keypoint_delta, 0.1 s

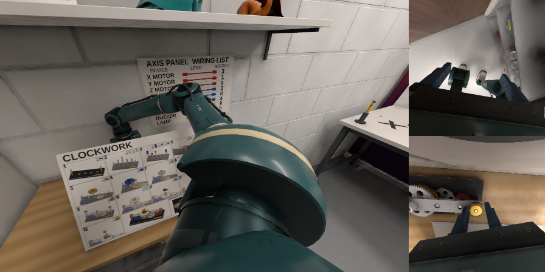R -323 453 485, 2 100 2, 78 -3 63, 35. L -284 648 -115, -8 99 8, 18 -7 98, 110. Base. Head -72 34. Camera 1312, 0 57 82, 100 0 0

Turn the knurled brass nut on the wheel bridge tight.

R500500500520500484476500516 L500500500 B500500500 E501500
